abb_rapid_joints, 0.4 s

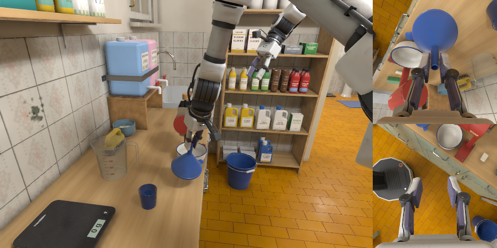R joints 143 2 98 43 -49 67, 584 -144 373, 7 53 -84, 99 -15 -1, 42. L joints 129 -8 116 -37 9 35, 553 200 180, 32 -4 -95, 16 99 1, 15. Torso joints 817. Camera 51 615 537, 72 -57 -40, -61 -79 1
T_ROB_R: MoveAbsJ [142.9,1.8,98.3,42.9,-49.0,67.1], vmax, fine, tool0;
T_ROB_R: g_MoveTo 42.3;
T_ROB_L: MoveAbsJ [128.5,-8.4,116.2,-36.5,8.9,35.1], vmax, fine, tool0;
T_ROB_L: g_MoveTo 15.4;
Set_torso [816.9];

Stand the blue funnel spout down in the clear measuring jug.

T_ROB_R: MoveAbsJ [139.4,1.1,100.9,58.0,-46.8,86.1], vmax, fine, tool0;
T_ROB_R: g_MoveTo 38.3;
T_ROB_L: MoveAbsJ [129.3,-10.2,120.4,-42.8,18.9,30.6], vmax, fine, tool0;
T_ROB_L: g_MoveTo 7.7;
